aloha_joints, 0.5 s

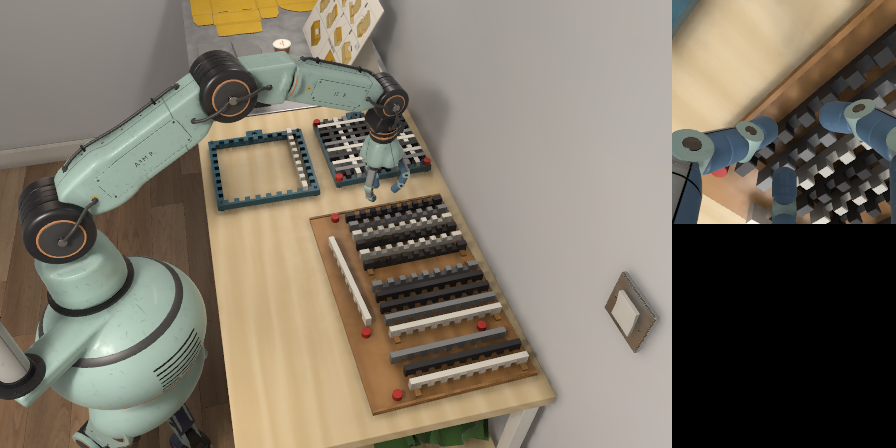R joints 122 61 58 7 65 83, -366 -567 82, 0 0 -100, -89 46 0, 39, tips 0 -13 147, 29 17 147, -30 17 147. Torso joints 291. Base. Camera -852 399 1073, 37 -59 -72, -85 -53 0
[2.124, 1.068, 1.008, 0.115, 1.133, 1.445, 0.27, 0.000, -0.013, 0.147, 0.029, 0.017, 0.147, -0.030, 0.017, 0.147, 0.291, 0.000, 0.000, 0.000]

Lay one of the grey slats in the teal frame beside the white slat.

[2.196, 1.187, 0.835, 0.107, 1.190, 1.645, 0.27, 0.000, -0.013, 0.147, 0.029, 0.018, 0.147, -0.030, 0.017, 0.147, 0.291, 0.000, 0.000, 0.000]
